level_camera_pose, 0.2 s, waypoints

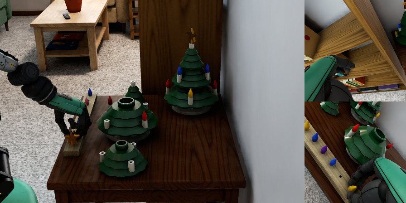R -228 571 1049, 0 100 0, 93 -1 36, 10, tips 15 34 124, 23 59 126, 6 59 126, -10 40 66, -22 39 60. L -219 283 1460, 0 100 0, -93 0 -36, 96, tips 15 12 123, 21 -106 124, 4 -106 125, -13 -107 122, -28 -104 102. Camera 605, -1 42 91, 100 3 0
R443643512500600500593499536010t500500500i500500500m500500500r500500500l500500500 L445571615500600500407500464096t500500500i500500500m500500500r500500500l500500500

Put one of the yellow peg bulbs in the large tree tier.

R443643512501600500593499536002t500505500i500494500m500495500
